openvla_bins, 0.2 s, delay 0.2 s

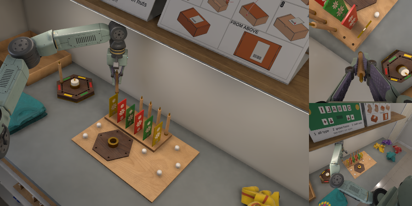R -166 -103 1412, -9 75 66, -100 -6 -7, 11. Base. Camera 1025, 9 -75 -66

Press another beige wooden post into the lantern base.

96 110 143 129 119 122 0 128 128 128
